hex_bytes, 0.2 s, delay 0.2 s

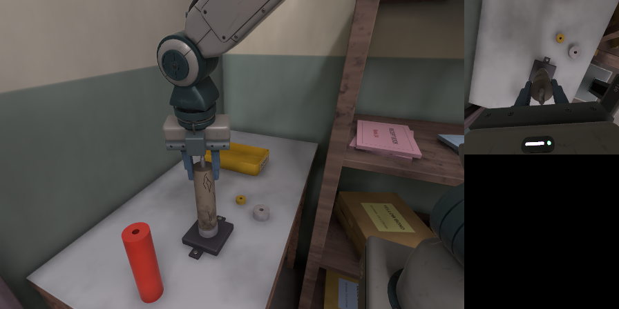R -61 251 409, 1 98 18, 100 0 -2, 39. Camera 424, -1 46 89, 100 1 0

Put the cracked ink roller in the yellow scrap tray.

8607F85CC800800800C37
